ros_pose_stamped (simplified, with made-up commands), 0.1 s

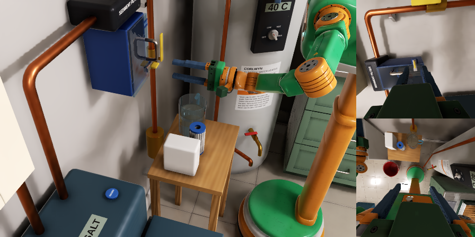R 227 19 1212, 0 0 -100, 0 -100 0, 80. L 470 291 1054, 100 -1 -1, -1 0 -100, 35. Camera 217 1123 1593, 22 -74 -64, -96 -30 1
right_pose: {position: {x: 0.2272, y: 0.0192, z: 1.2124}, orientation: {x: -1.000, y: 0.000, z: 0.000, w: 0.000}}
right_gripper: {position: 0.0800}
left_pose: {position: {x: 0.4699, y: 0.2910, z: 1.0539}, orientation: {x: -0.499, y: 0.504, z: -0.502, w: 0.495}}
left_gripper: {position: 0.0354}

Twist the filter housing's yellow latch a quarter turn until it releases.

right_pose: {position: {x: 0.2276, y: 0.0191, z: 1.2122}, orientation: {x: -1.000, y: 0.000, z: 0.000, w: 0.001}}
left_pose: {position: {x: 0.4907, y: 0.2966, z: 1.0560}, orientation: {x: -0.500, y: 0.504, z: -0.501, w: 0.495}}
left_gripper: {position: 0.0226}
